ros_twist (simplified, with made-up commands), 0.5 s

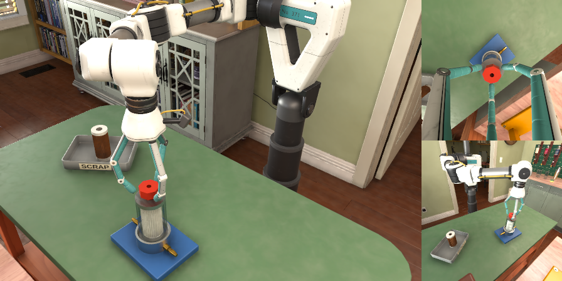R 645 36 192, 0 0 -100, 95 32 0, 55, tips 0 -33 199, 29 17 199, -30 17 199. Camera 1010 551 744, -61 -56 -56, -69 73 2

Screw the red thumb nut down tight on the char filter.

twist: {linear: {x: 0.001, y: 0.000, z: -0.001}, angular: {x: 0.00, y: 0.00, z: 0.01}}
gripper: {position: 0.053}
thumb: {thumb_x: 0.000, thumb_y: 0.004, thumb_z: 0.000}
index: {index_x: -0.004, index_y: -0.002, index_z: 0.000}
middle: {middle_x: 0.004, middle_y: -0.002, middle_z: 0.000}
